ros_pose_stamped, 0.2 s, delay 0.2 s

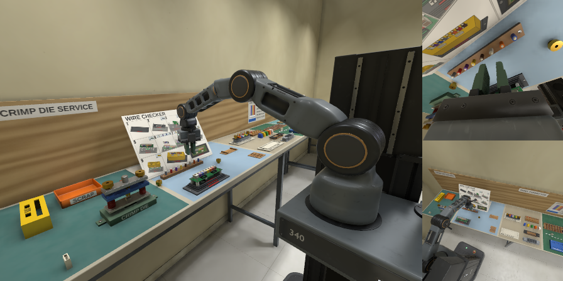R 93 -606 88, -1 0 -100, -96 28 1, 17. Base. Camera 572 111 366, -63 -74 -26, -76 65 -3
pose: {position: {x: 0.0928, y: -0.6064, z: 0.0881}, orientation: {x: 0.600, y: -0.800, z: -0.003, w: 0.002}}
gripper: {position: 0.0168}
base: {forward: 0.0000, left: 0.0000, turn_left: 0.000}

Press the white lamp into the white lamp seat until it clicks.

pose: {position: {x: 0.0904, y: -0.6156, z: 0.0767}, orientation: {x: 0.621, y: -0.784, z: 0.002, w: 0.002}}
base: {forward: 0.0001, left: 0.0000, turn_left: 0.000}
